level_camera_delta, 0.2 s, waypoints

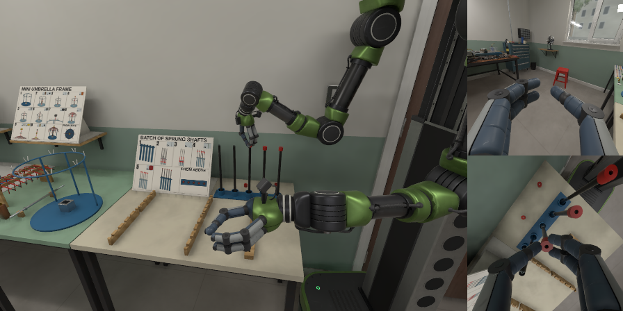R 62 360 966, 16 99 2, 57 -7 -82, 9, tips 0 -13 145, 12 13 146, -12 12 146. L -39 319 348, -87 8 -48, -48 3 88, 16, tips 0 17 146, 12 -16 147, -12 -16 146. Base. Camera 1364, -1 40 92, 100 2 0

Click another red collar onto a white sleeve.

R499504499496500505491t500511496i500491496m500493497 L500500500500500500501t500500500i500500500m500501500 B500500500
